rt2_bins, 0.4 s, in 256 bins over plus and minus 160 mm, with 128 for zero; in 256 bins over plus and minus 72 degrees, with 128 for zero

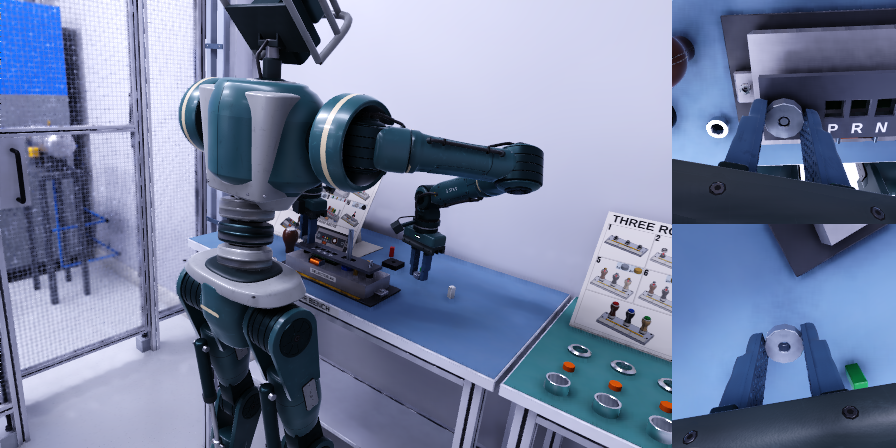R 388 -205 54, 0 0 -100, 27 96 0, 28. L 282 105 89, 0 0 -100, -25 -97 0, 28. Base. Camera -655 -759 540, 74 60 -30, 65 -76 8

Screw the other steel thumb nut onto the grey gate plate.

0 87 165 162 128 128 157 254 128 128 128 128 128 128 255 128 128 128
